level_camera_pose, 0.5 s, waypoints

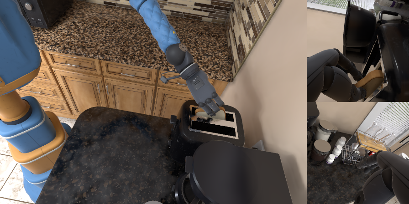R -283 284 157, 0 100 0, 59 0 -81, 96, tips 17 -13 122, 29 106 123, 6 107 125, -18 107 121. L 242 485 354, 71 69 -15, -8 30 95, 0, tips 17 -33 124, 24 -55 125, 6 -44 73, -13 -41 65. Camera 700, 7 79 61, 100 -8 0
R429571289500600500559500419096t500500500i500500500m500500500r500500500 L561621338571569485492530595000t500500500i500500500m500500500r500500500

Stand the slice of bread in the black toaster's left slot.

L561621338572568485492530595018t500511500i501484500m500500501r500500501
